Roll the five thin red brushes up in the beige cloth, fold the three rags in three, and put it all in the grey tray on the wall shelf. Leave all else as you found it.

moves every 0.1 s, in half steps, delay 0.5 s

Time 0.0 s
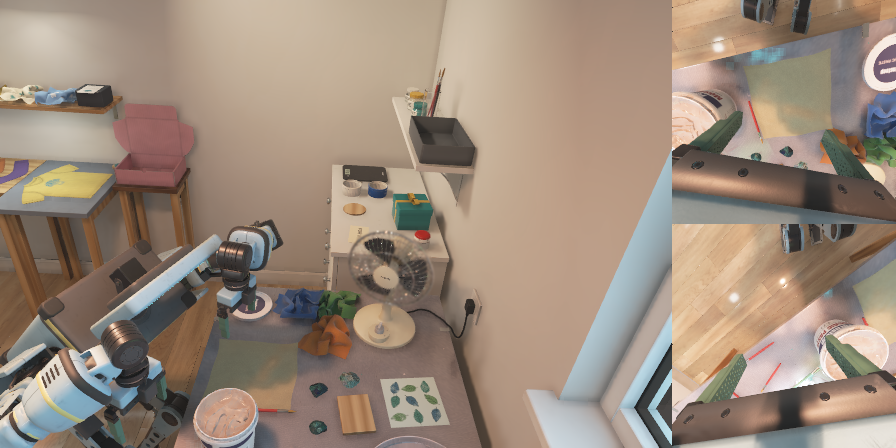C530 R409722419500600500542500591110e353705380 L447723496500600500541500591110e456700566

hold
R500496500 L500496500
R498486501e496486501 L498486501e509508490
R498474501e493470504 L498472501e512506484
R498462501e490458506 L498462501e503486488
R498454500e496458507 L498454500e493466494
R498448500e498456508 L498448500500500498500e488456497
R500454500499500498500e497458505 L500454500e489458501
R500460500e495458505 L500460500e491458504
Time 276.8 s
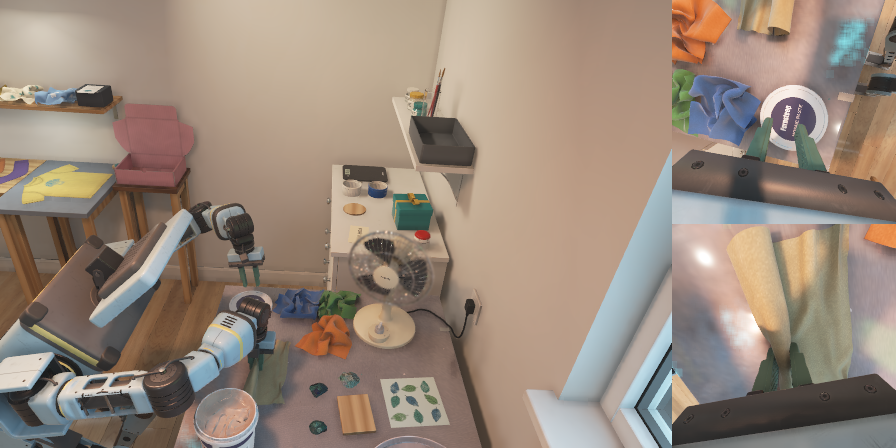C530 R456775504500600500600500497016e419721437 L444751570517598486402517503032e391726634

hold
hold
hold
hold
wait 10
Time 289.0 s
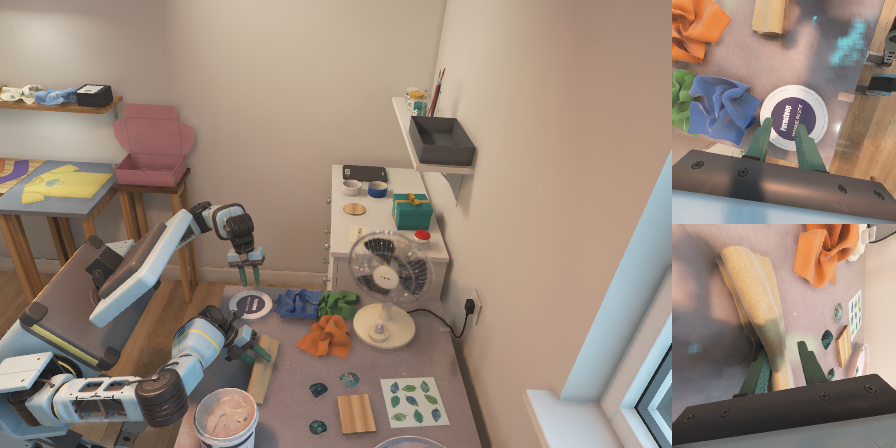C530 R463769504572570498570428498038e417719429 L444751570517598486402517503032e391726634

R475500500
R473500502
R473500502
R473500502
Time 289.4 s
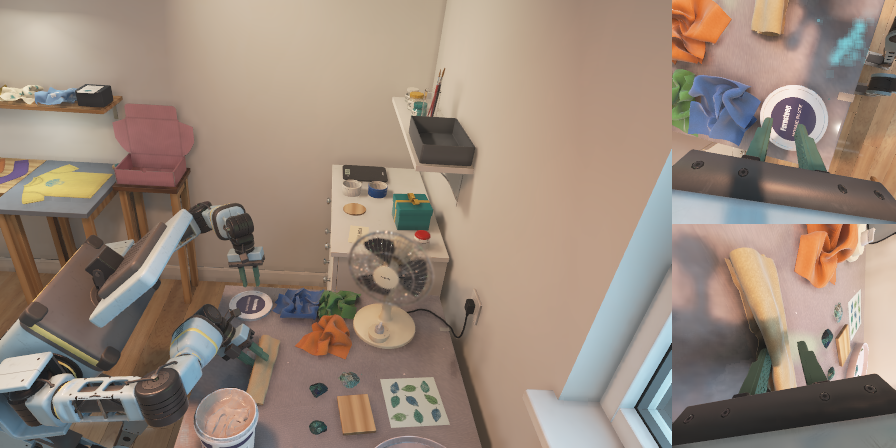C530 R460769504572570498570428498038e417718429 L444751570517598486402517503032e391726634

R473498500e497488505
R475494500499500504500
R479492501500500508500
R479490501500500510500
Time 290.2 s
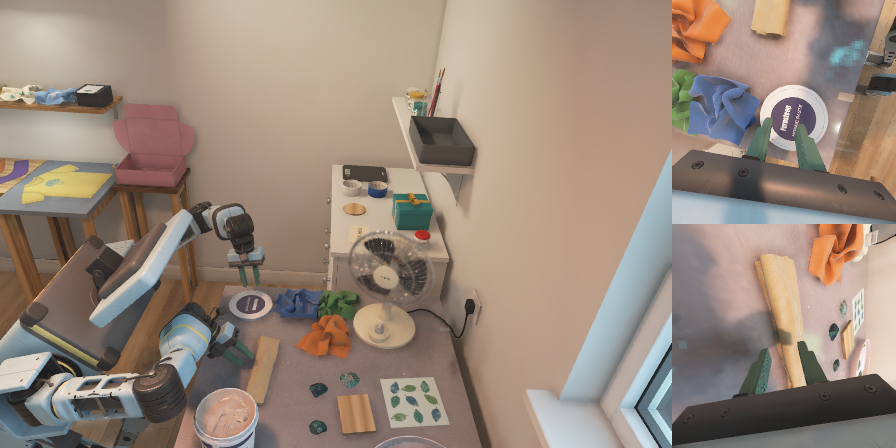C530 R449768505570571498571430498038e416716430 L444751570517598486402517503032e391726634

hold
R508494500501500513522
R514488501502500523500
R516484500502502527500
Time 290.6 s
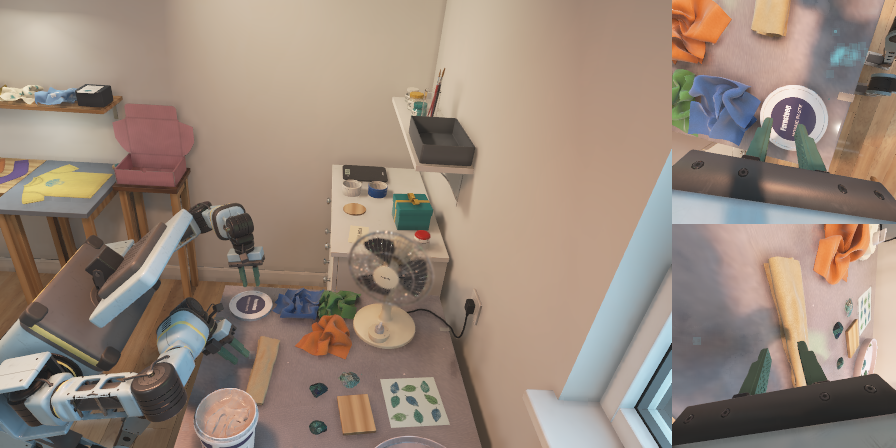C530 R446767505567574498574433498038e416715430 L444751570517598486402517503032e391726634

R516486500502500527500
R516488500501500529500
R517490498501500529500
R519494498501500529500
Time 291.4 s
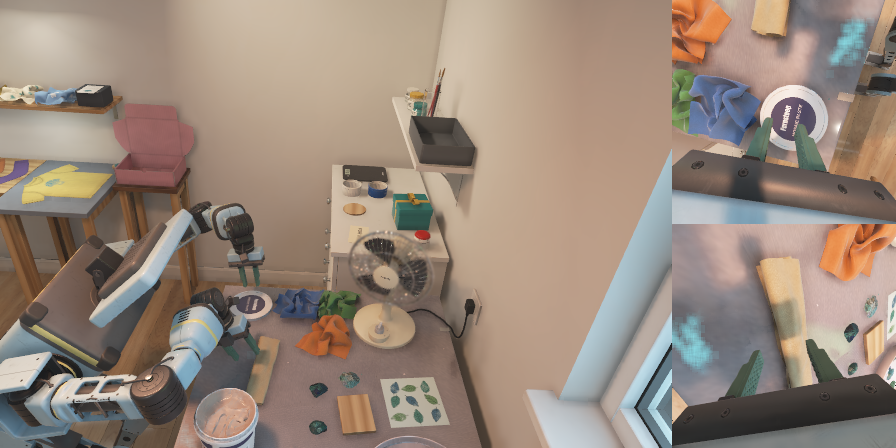C530 R451763505542591499591458497060e416716429 L444751570517598486402517503032e391726634

R519512498500500533500
R515516499500500525500
R512520501500500516500
R509522498499500512500
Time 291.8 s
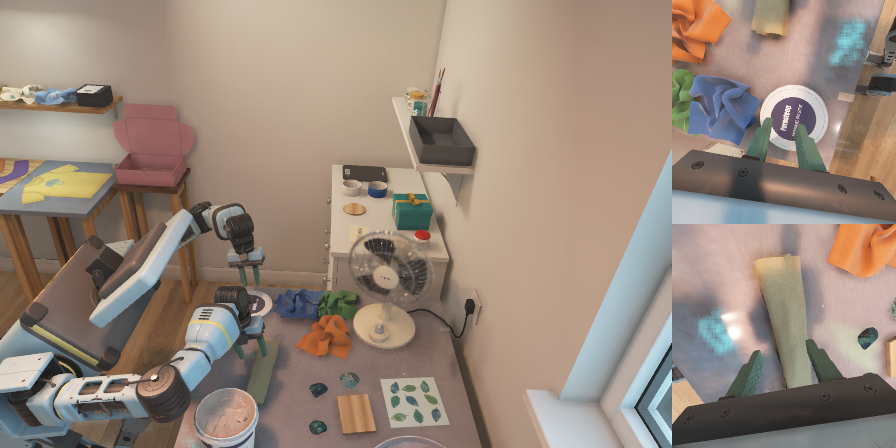C530 R456763504519598500598481497060e418720433 L444751570517598486402517503032e391726634

R504524499500500510500
R502524500501500506500
R502522500
R500520500
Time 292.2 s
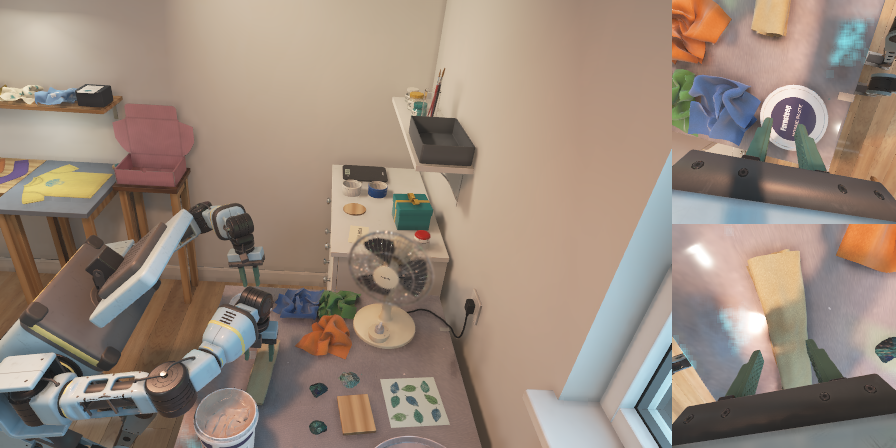C530 R459766504499600500600501497060e419724439 L444751570517598486402517503032e391726634

R500518498
R500514498
R500510500
R500508500
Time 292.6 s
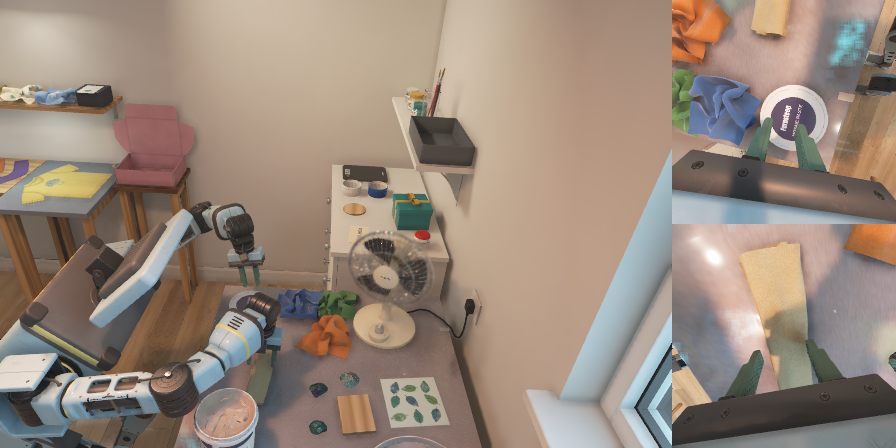C530 R460771504494600500600506497060e420727441 L444751570517598486402517503032e391726634

R500506500
hold
R500504500
R500502500
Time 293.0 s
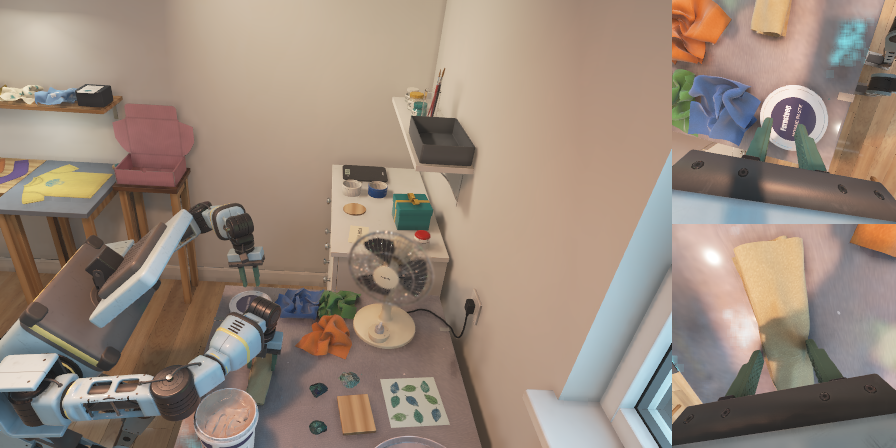C530 R460774504494600500600506497060e420729440 L444751570517598486402517503032e391726634

hold
hold
R500502500500500502488
hold
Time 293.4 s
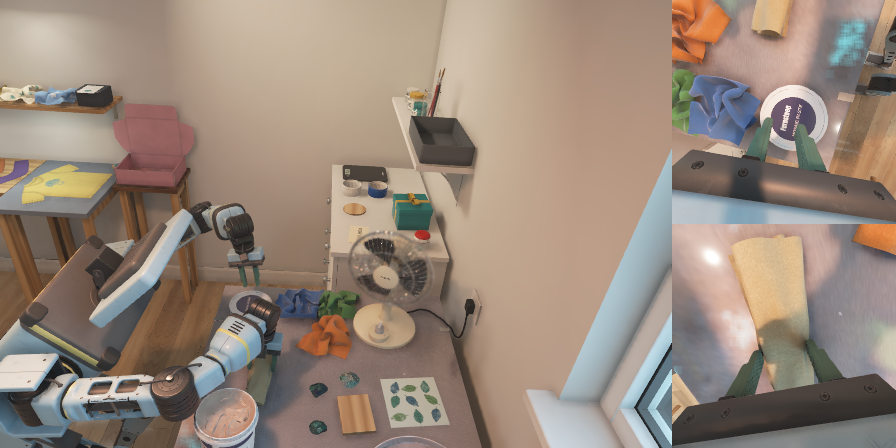C530 R460775504494600500600506497060e420729440 L444751570517598486402517503032e391726634

hold
hold
hold
hold
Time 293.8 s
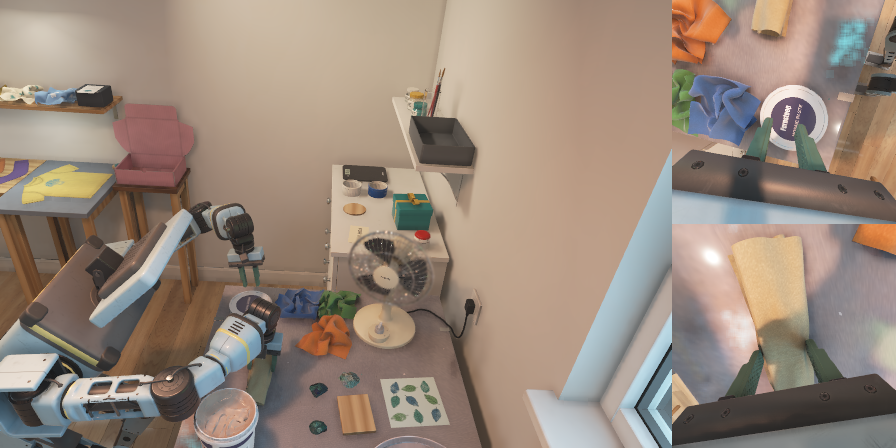C530 R460775504494600500600506497051e420729440 L444751570517598486402517503032e391726634

hold
R500502500500500500490
hold
hold
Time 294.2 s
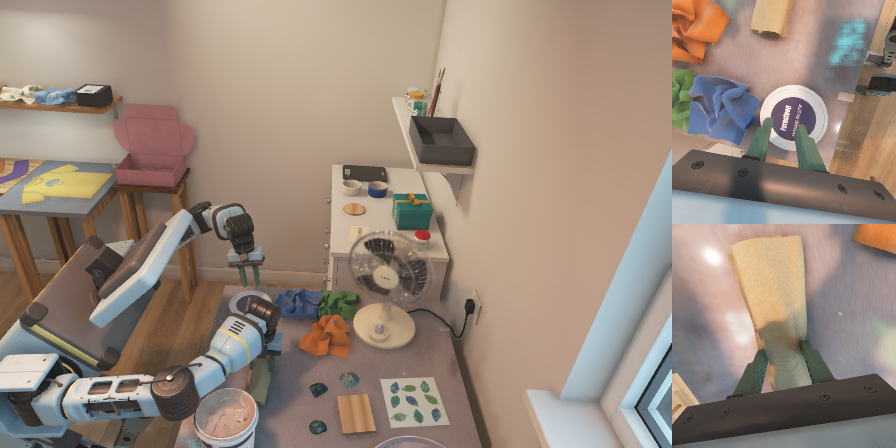C530 R460775504494600500600506497048e420729441 L444751570517598486402517503032e391726634

R500502500500500500497
hold
hold
hold
hold
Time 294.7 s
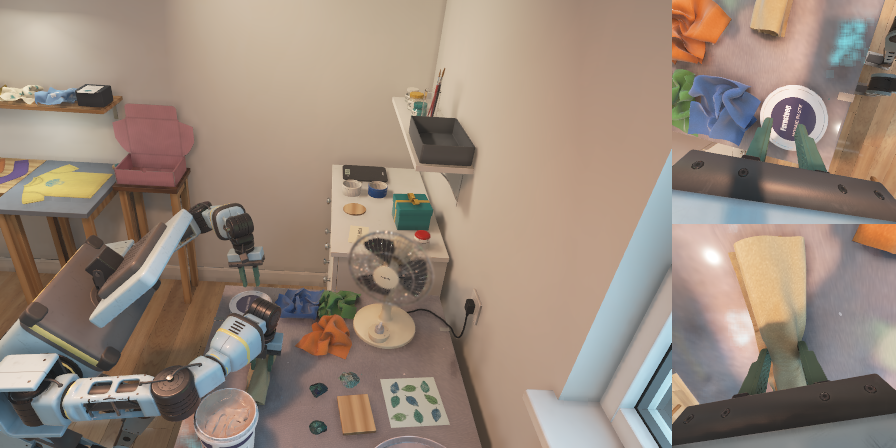C530 R460775504494600500600506497038e420729441 L444751570517598486402517503032e391726634

R500502500500500500493
hold
hold
hold
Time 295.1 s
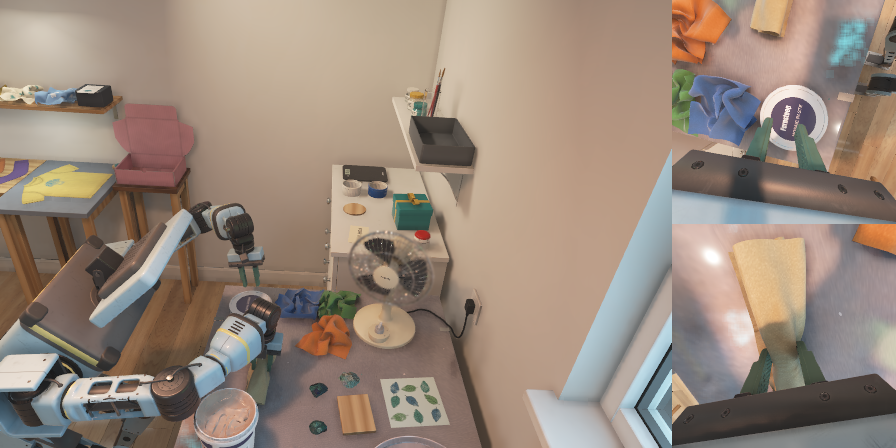C530 R460775504494600500600506497035e420729441 L444751570517598486402517503032e391726634

hold
hold
hold
R500498500500500500510
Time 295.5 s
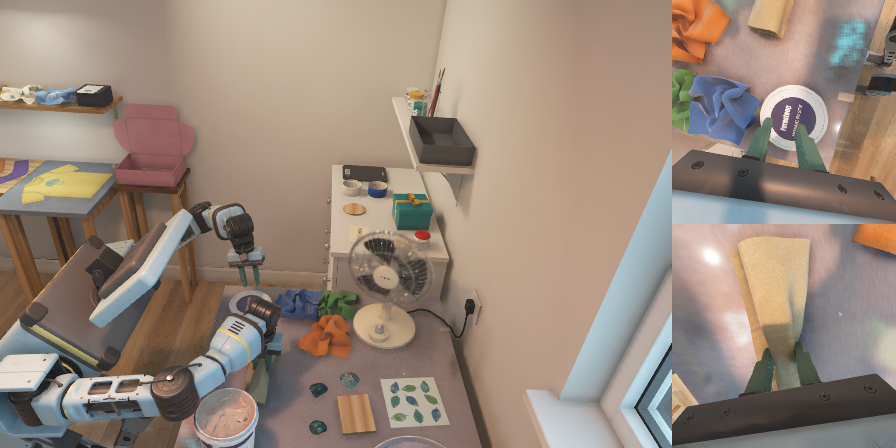C530 R460775504494600500600506497028e420729440 L444751570517598486402517503032e391726634

R500494500
R500492500
R500490500
R500482500500500498500
R500472500499500494500
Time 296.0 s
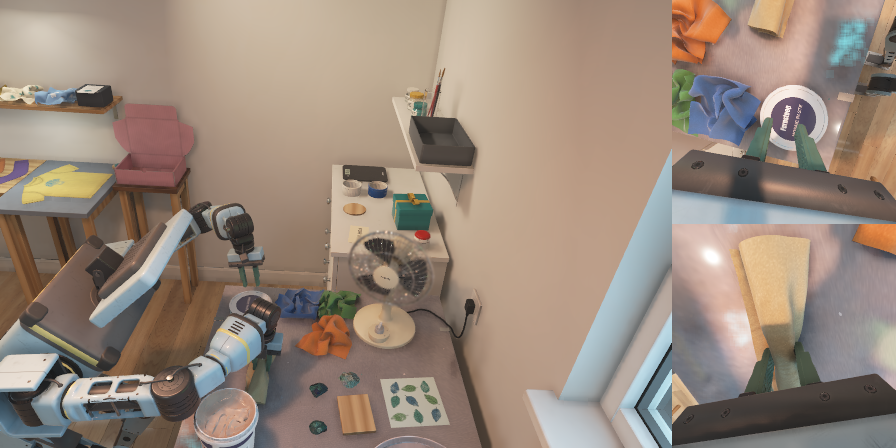C530 R460775504494600500600506497028e420729440 L444751570517598486402517503032e391726634

R500466500500500492500
R500468500500500492500
R500480500
hold
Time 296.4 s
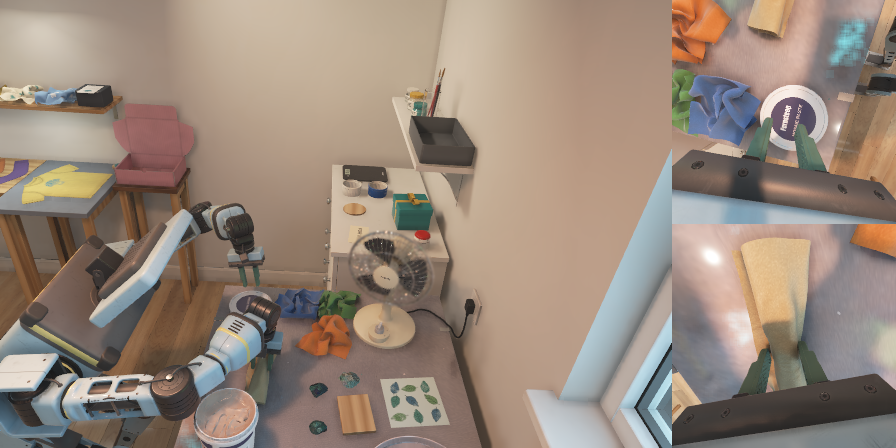C530 R460774504494600500600506497038e420728440 L444751570517598486402517503032e391726634

hold
Re498492500
Re496478501
Re492466500
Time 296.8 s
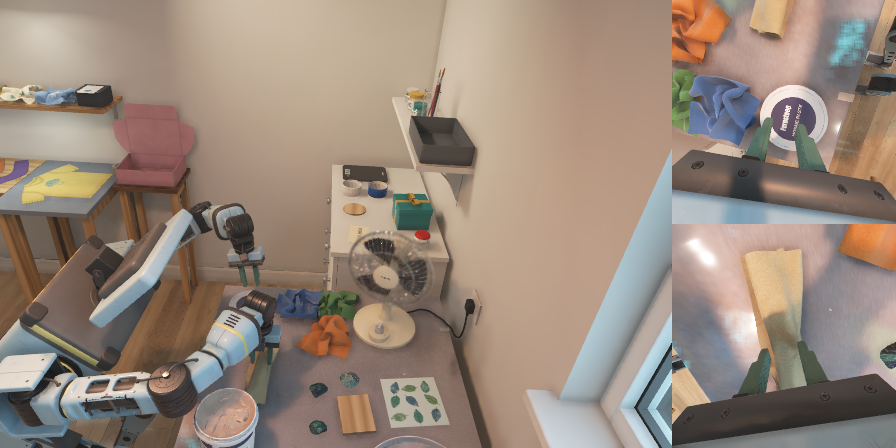C530 R460767504500600500600500497038e419724439 L444751570517598486402517503032e391726634

Re489460501 Le500498498
Re489462503
Re488464505
Re488468505
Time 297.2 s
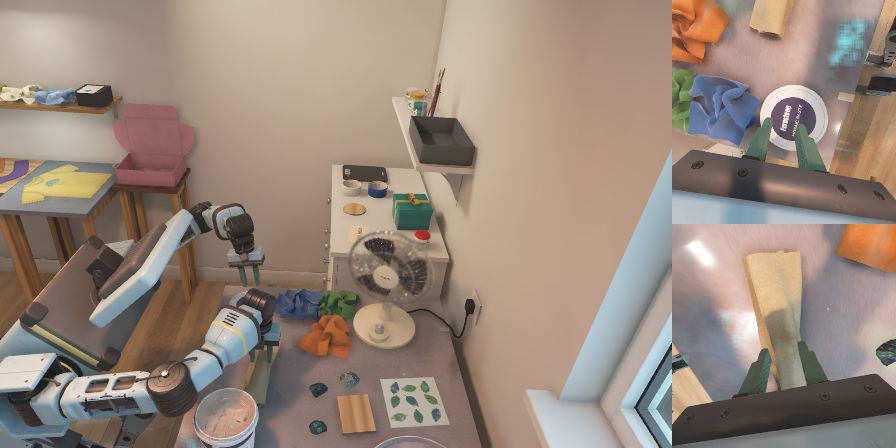C530 R460767504500600500600500497038e419722439 L444751570517598486402517503032e391726634

hold
hold
hold
hold
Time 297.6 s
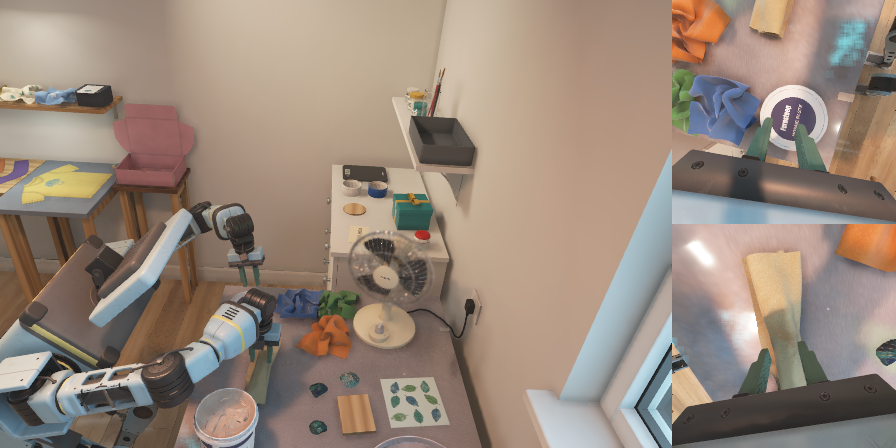C530 R460767504500600500600500497038e417714440 L444751570517598486402517503032e391726634

R487498501499500494469
R473496502501500488500
R469496501499500485500
R473500500499500487500e494490476
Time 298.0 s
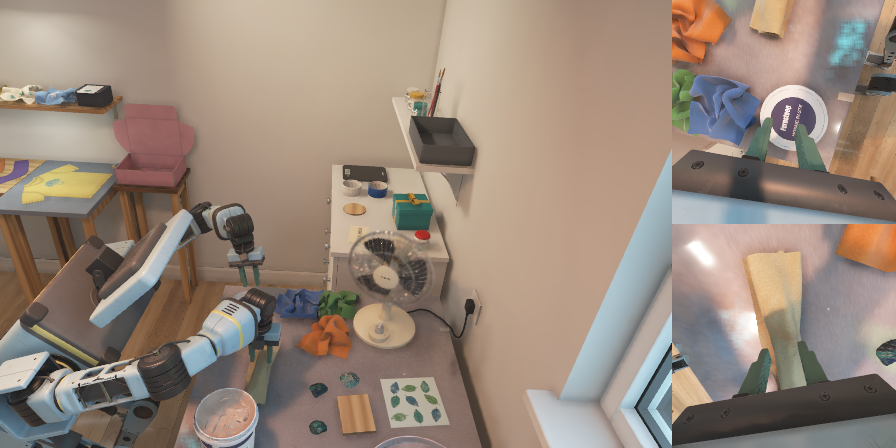C530 R460767504500600500600500497038e416712441 L444751570517598486402517503032e391726634

R479508501500500492500e500504482
R485512501499500494500e503512486
R490518500499500496500
R494520501501500496500
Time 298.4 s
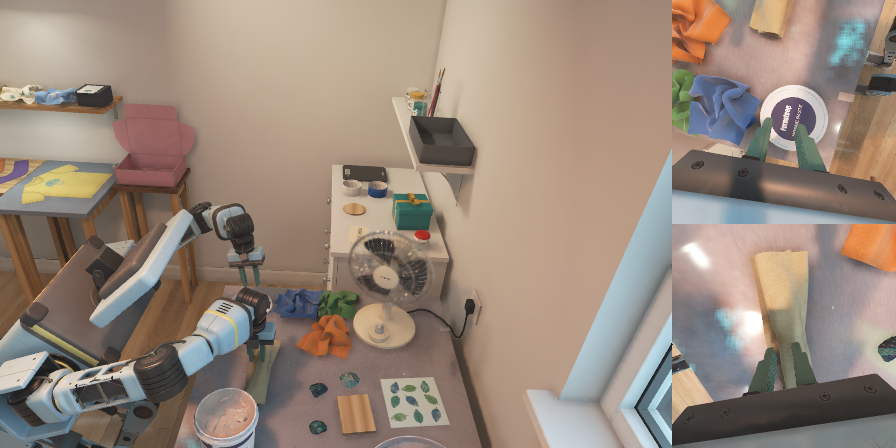C530 R455766504507600500600493497008e414709437 L444751570517598486402517503032e391726634

R498518501
R498518500
R500520500
R500518500
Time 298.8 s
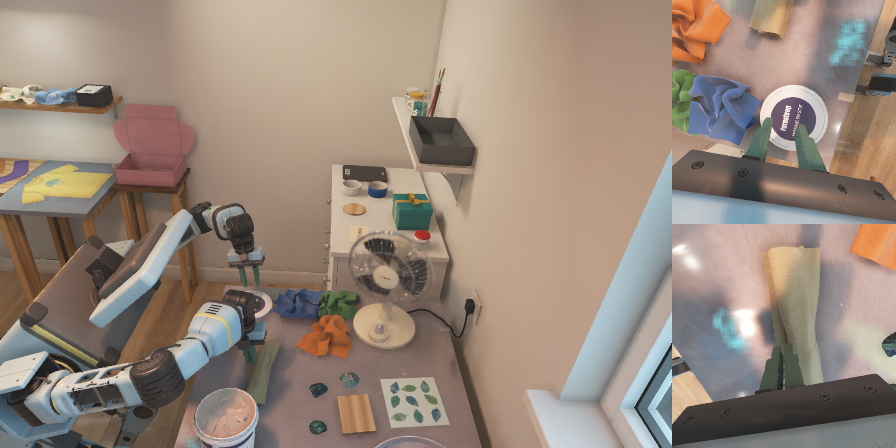C530 R452769504513599499599487497005e415710434 L444751570517598486402517503032e391726634

R500512500
hold
hold
hold
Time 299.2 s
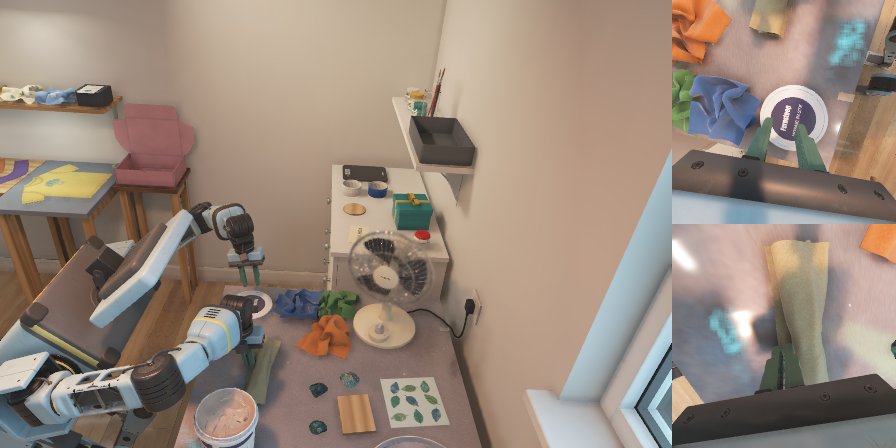C530 R452773504514599500599486497005e415712433 L444751570517598486402517503032e391726634

R501500502
R505502503
R507502506
R505504503498500500497
R503506503
R501506502500500500505
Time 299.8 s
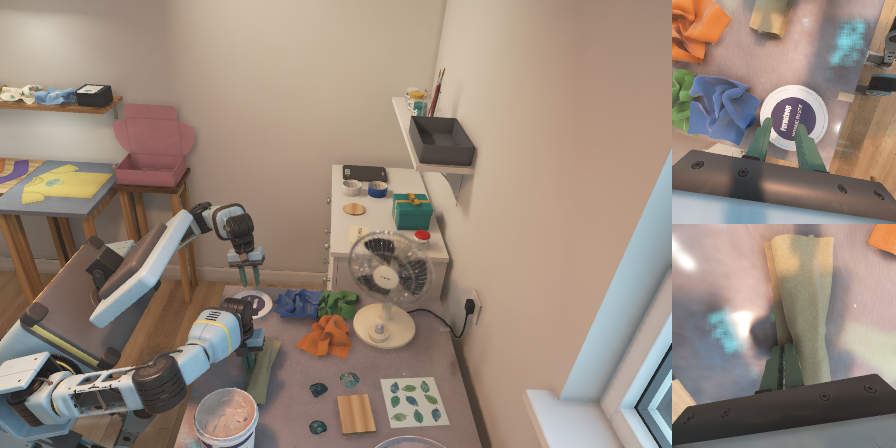C530 R452774504514599500599486497005e416713433 L444751570517598486402517503032e391726634

R500504500
hold
hold
hold
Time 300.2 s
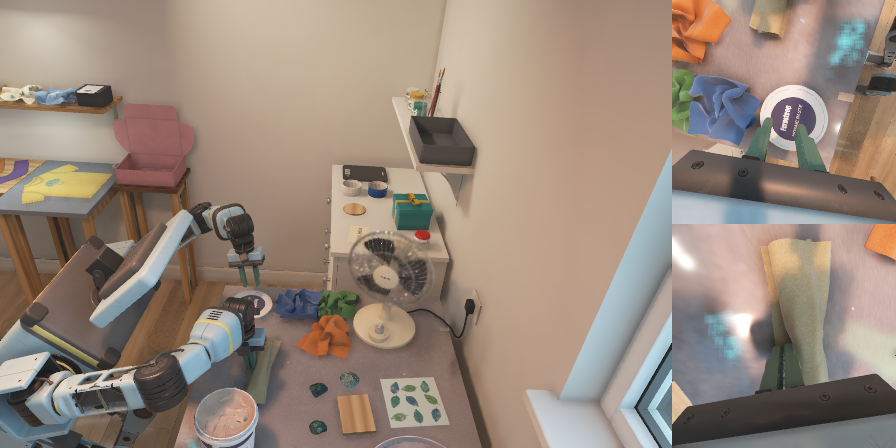C530 R453775505514599499599486497000e416713435 L444751570517598486402517503032e391726634

hold
hold
R498502500501500504512
R496502501501500506500
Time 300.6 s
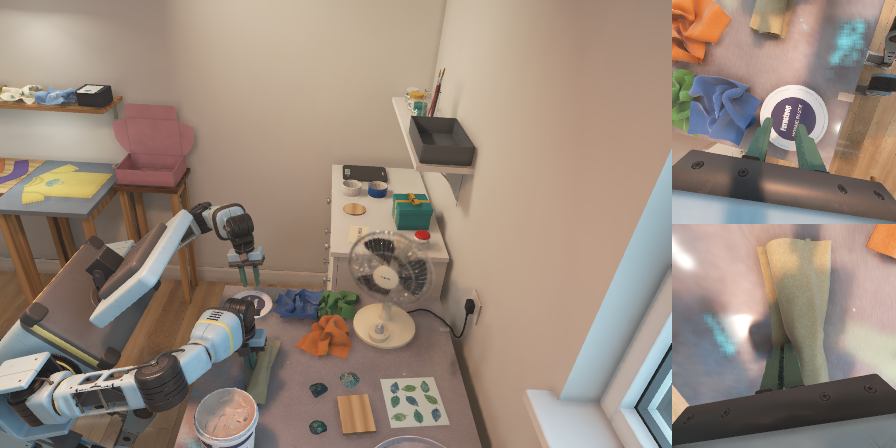C530 R453776505514599500599486497004e416713435 L444751570517598486402517503032e391726634

hold
R498502501500500502500
R500502500
hold
hold
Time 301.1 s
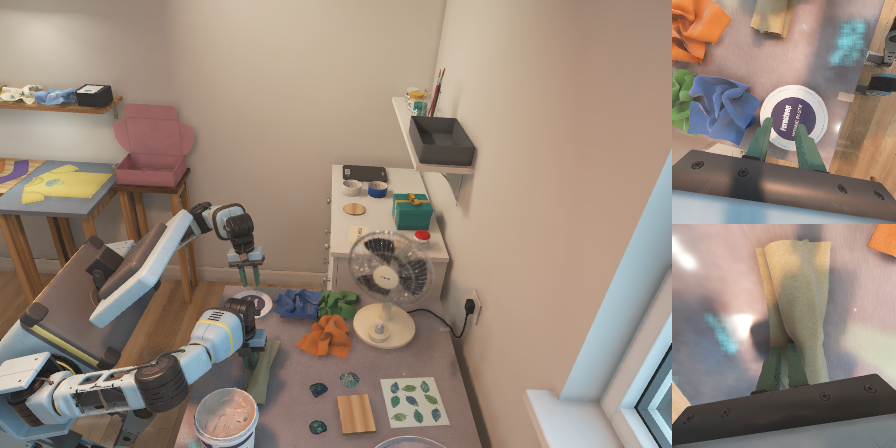C530 R452775505512599500599488497016e416714435 L444751570517598486402517503032e391726634

hold
R496502499499500504510
R494502501501500506500
R496502501
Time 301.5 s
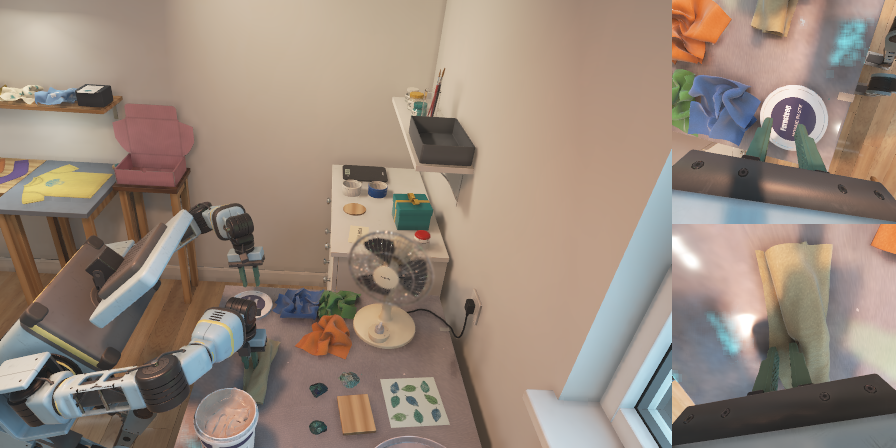C530 R452775505511599500599489497016e416714435 L444751570517598486402517503032e391726634

hold
hold
hold
hold
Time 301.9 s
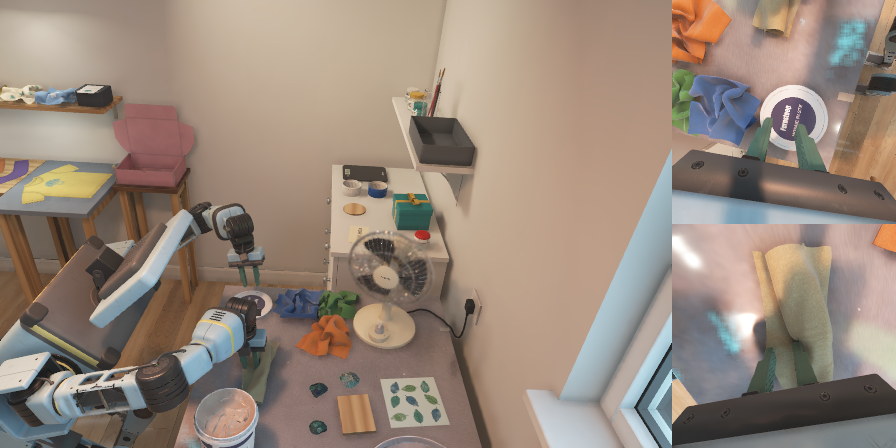C530 R452775505508600500600492497026e417714435 L444751570517598486402517503032e391726634

R494502501
R490502500
R484502500
R481502502
R479502501
R477502501
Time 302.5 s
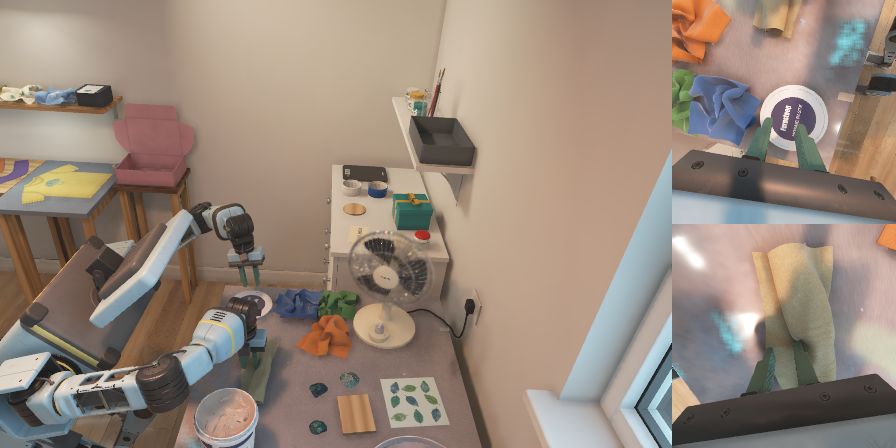C530 R451775506508600500600492497025e416714435 L444751570517598486402517503032e391726634

R469500501
R462500503
R458500502e493484494
R458500502
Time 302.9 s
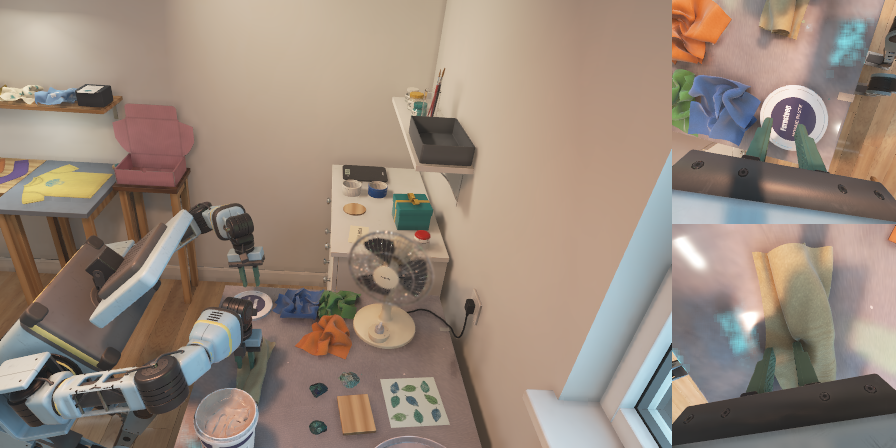C530 R447776506508600500600492497025e416714434 L444751570517598486402517503032e391726634

R456500502
R456500502
R458500502e501504494
R460500503e506516493
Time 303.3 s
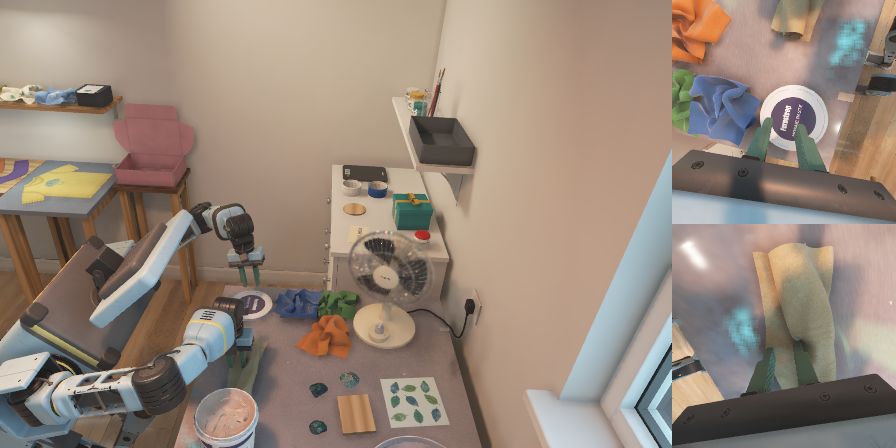C530 R440776506508600500600492497026e415712432 L444751570517598486402517503032e391726634

R471502501e505514497
R482502500
R485498501
R485498501
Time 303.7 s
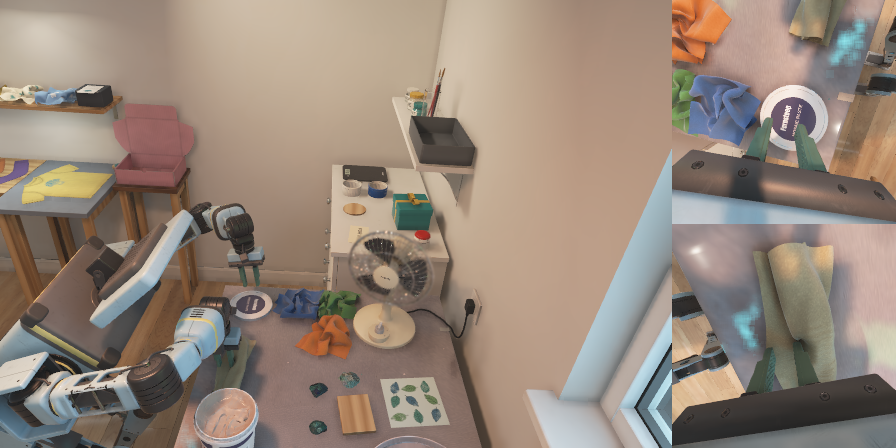C530 R431775506508600500600492497026e414710431 L444751570517598486402517503032e391726634

hold
hold
hold
R500494500
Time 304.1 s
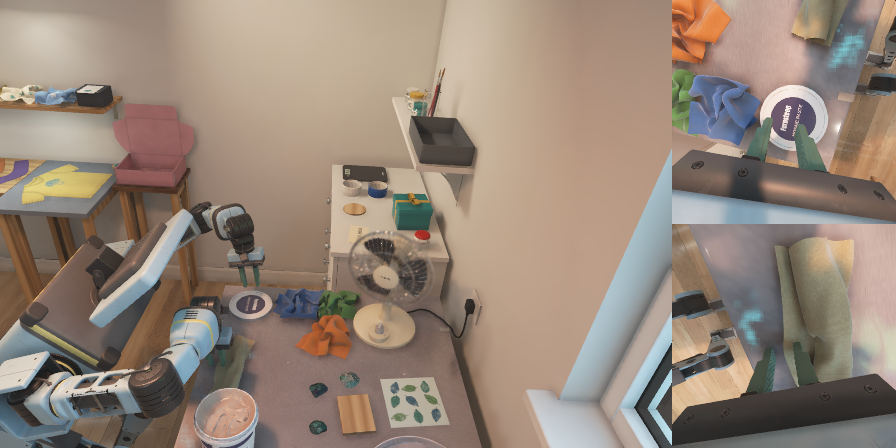C530 R426776506508600500600492497026e415712430 L444751570517598486402517503032e391726634

R500488500500500502500
R500484500
R500486500
R500490500
hold
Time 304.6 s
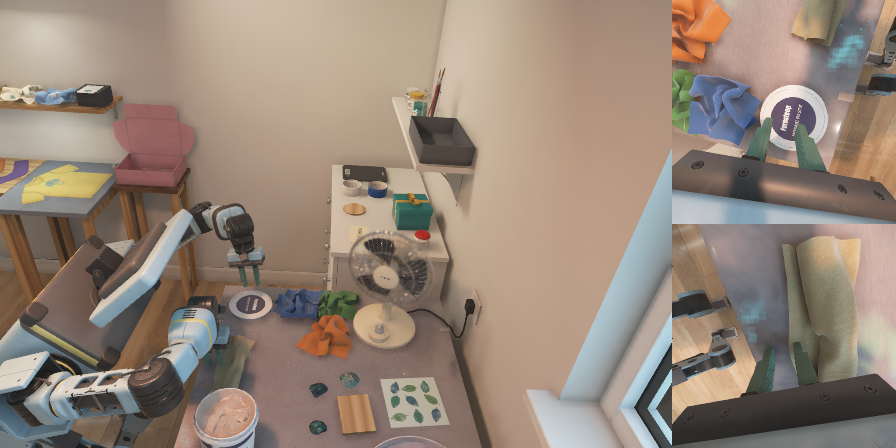C530 R425775506508600500600492497026e415711430 L444751570517598486402517503032e391726634

R500500500
hold
R500498500500500502536
R502488499501500502500
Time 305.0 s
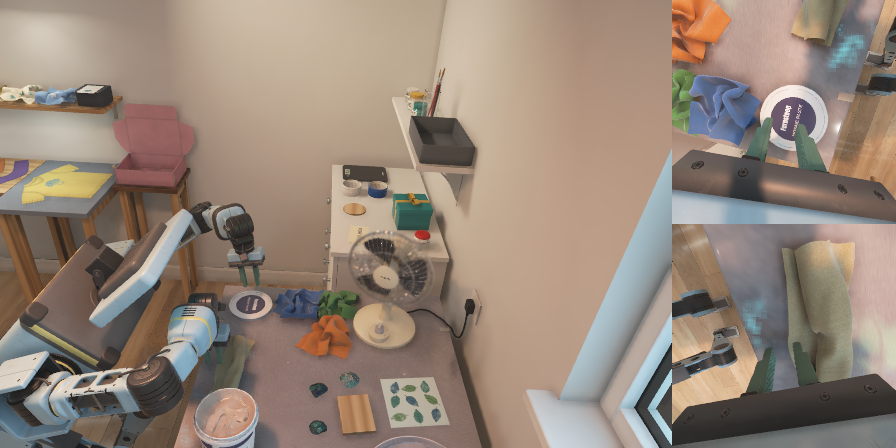C530 R425772506507600500600493497026e414710430 L444751570517598486402517503032e391726634

R506476499501500504500
R513470499
R516474500499500504500
R523482498501500504500
R530488497501500506500
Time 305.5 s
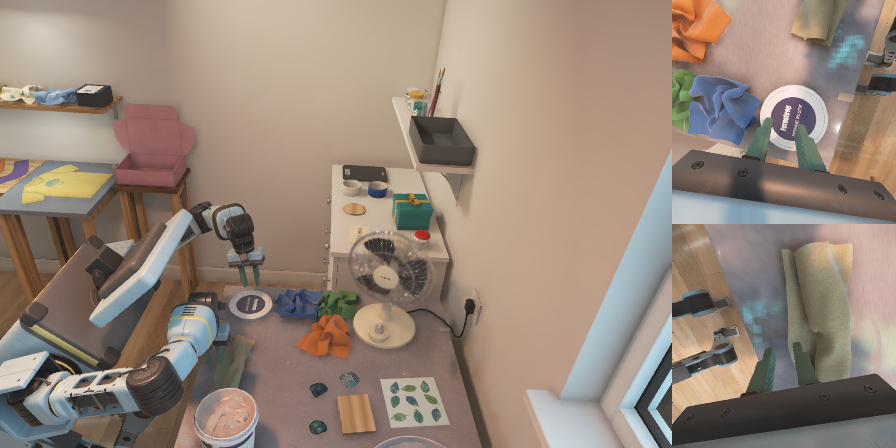C530 R425772506506600500600494497037e414710430 L444751570517598486402517503032e391726634

R536494495
R538498497499500504500
R525500498
hold
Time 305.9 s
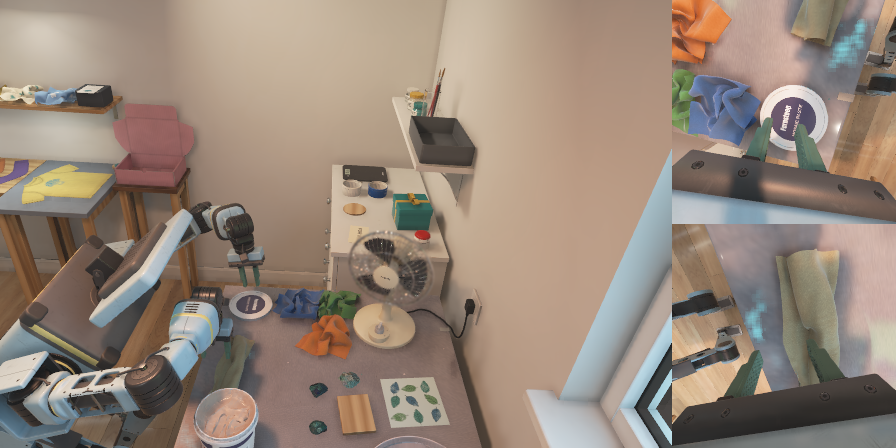C530 R427766506504600500600496497062e414709430 L444751570517598486402517503032e391726634

hold
hold
R511506499500500502500
R521514497501500504500
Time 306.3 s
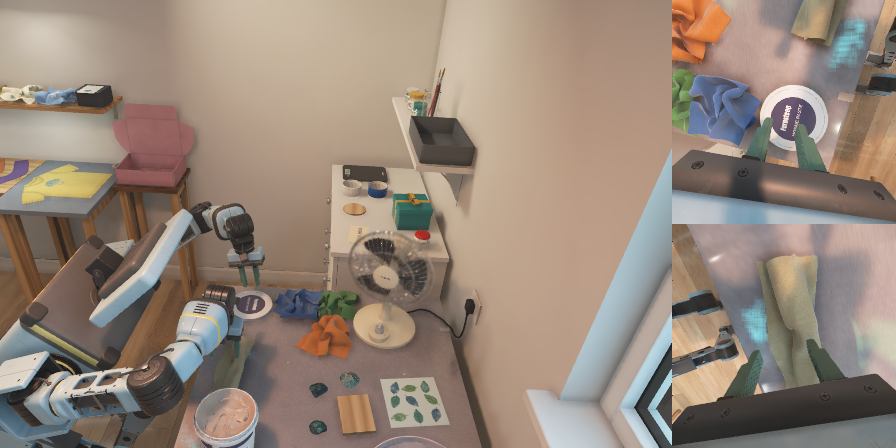C530 R435765505500600500600500497062e415711431 L444751570517598486402517503032e391726634

R523520498501500504500
R519520498501500504500
R515520499
R508522500499500504500
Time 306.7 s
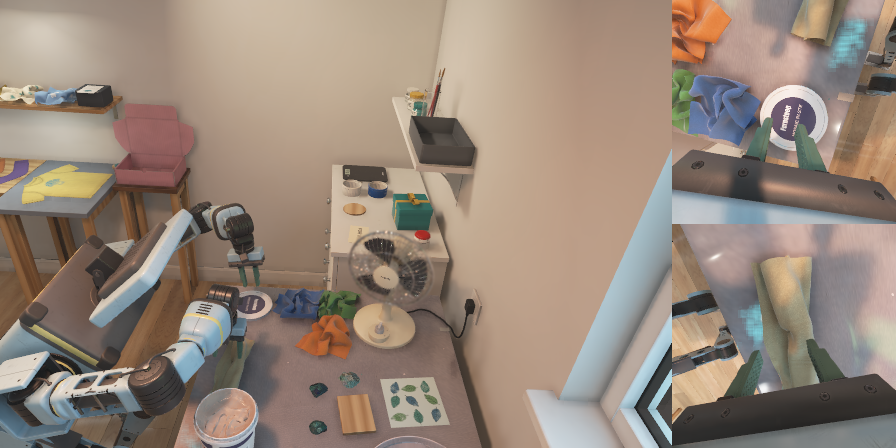C530 R435765505500600500600500497062e415712431 L444751570517598486402517503032e391726634

R504522499499500504500
R502520500
R500516500
R500512500e500498502
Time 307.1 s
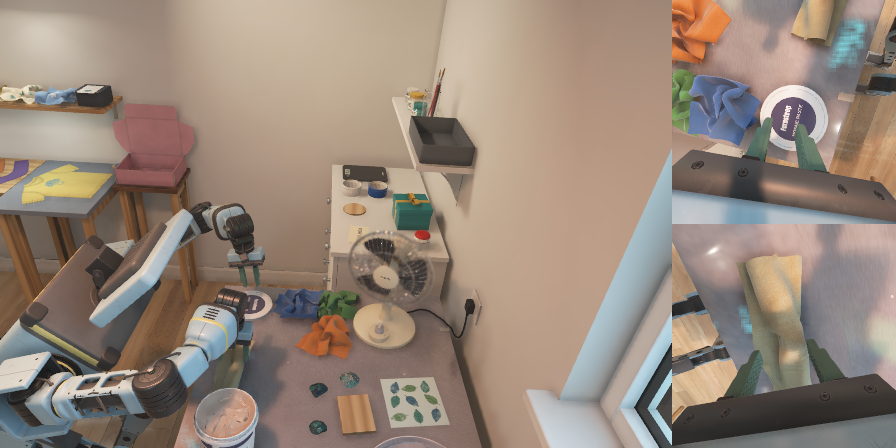C530 R440769505496600500600504497062e416715432 L444751570517598486402517503032e391726634

R500510500
R500508500
R500506500500500502500
hold
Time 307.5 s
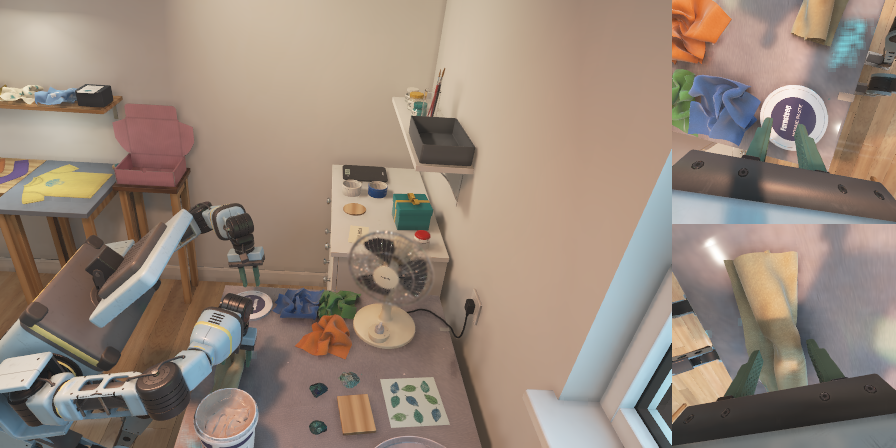C530 R441773505494600500600506497062e417718432 L444751570517598486402517503032e391726634

hold
hold
R500500500502500500484
hold
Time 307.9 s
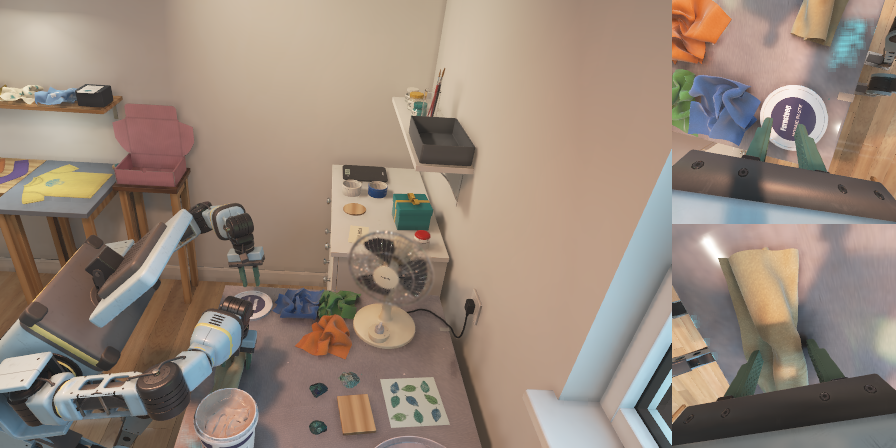C530 R441775505494600500600506497062e417718433 L444751570517598486402517503032e391726634

R500500500500500500500
hold
hold
hold
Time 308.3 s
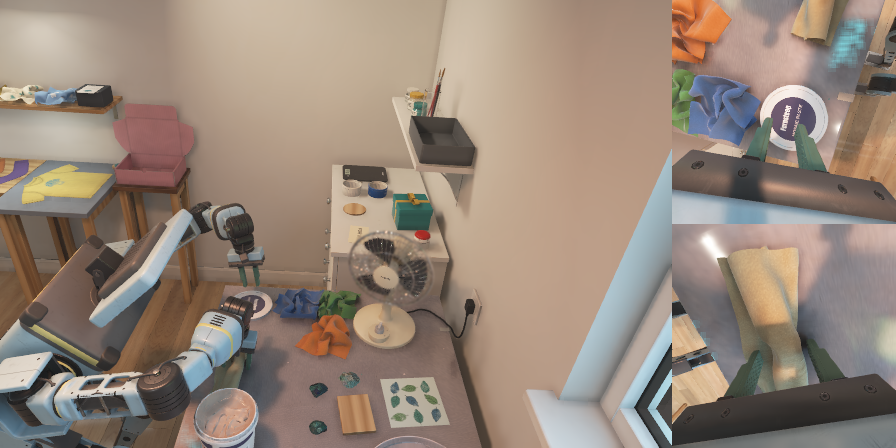C530 R441775505494600500600506497061e417718433 L444751570517598486402517503032e391726634

R500498500500500500486
hold
hold
hold
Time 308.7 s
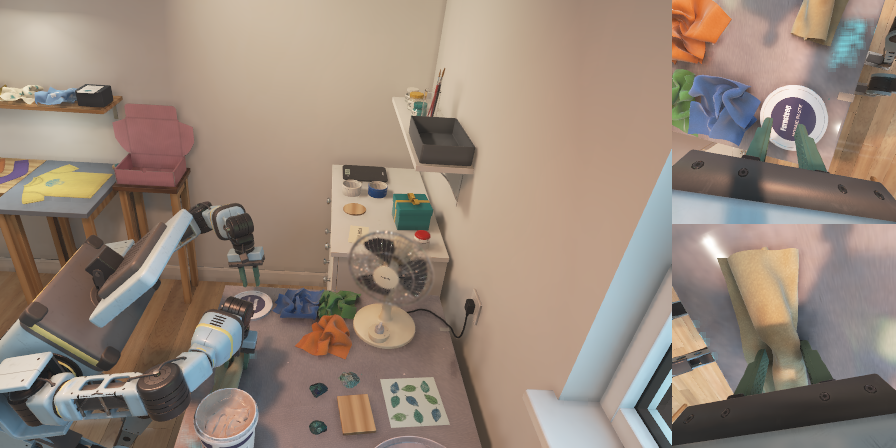C530 R441775505494600500600506497046e417718433 L444751570517598486402517503032e391726634

hold
hold
R500500500500500500496
hold
R500500498500500500496
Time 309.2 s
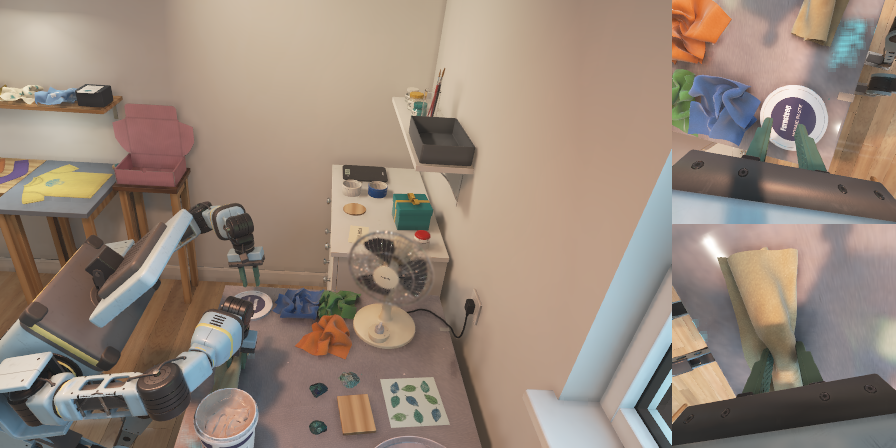C530 R441775505494600500600506497032e417718433 L444751570517598486402517503032e391726634

hold
R500502500500500500497
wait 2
R500500500
hold
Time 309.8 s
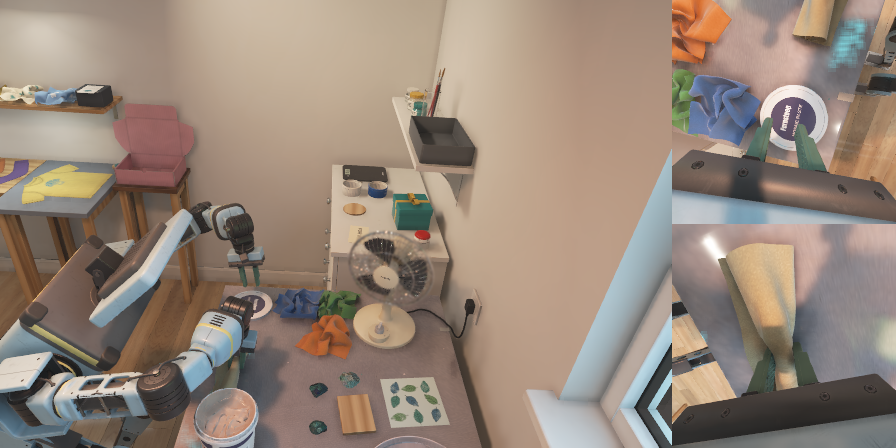C530 R441775505494600500600506497025e417718432 L444751570517598486402517503032e391726634

hold
hold
R500500500501500496496
R500500500499500494500
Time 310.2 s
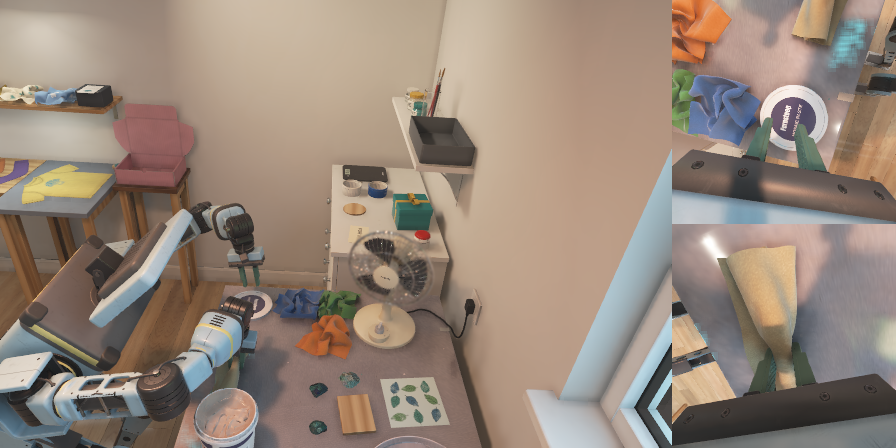C530 R441775505494600500600506497022e417718432 L444751570517598486402517503032e391726634

R498500500499500496496
hold
R500502500500500500496
hold
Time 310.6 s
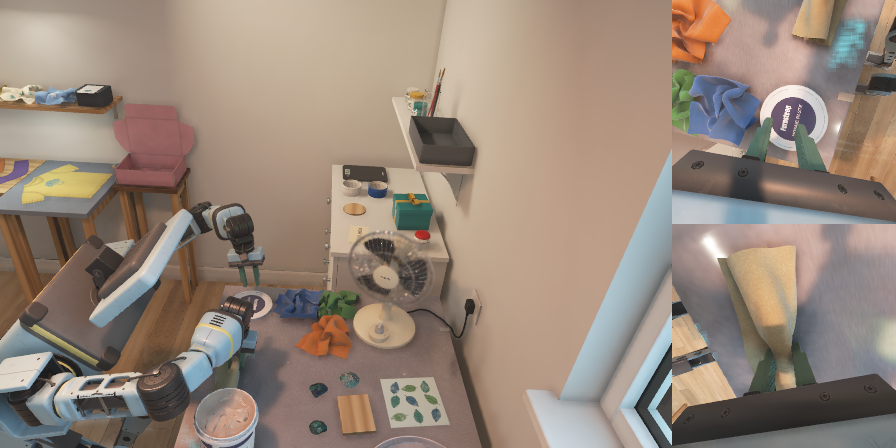C530 R441775505494600500600506497022e417718432 L444751570517598486402517503032e391726634

R502502499500500500506
hold
hold
hold
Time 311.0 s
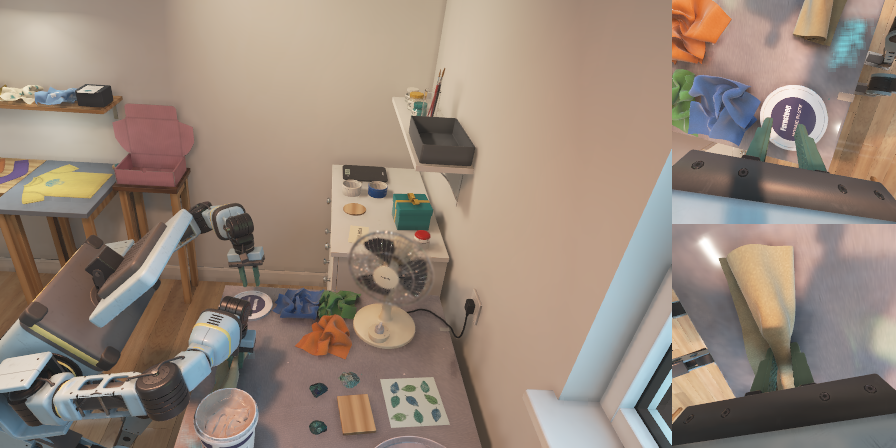C530 R441775505496600500600504497018e417717432 L444751570517598486402517503032e391726634

hold
hold
hold
hold
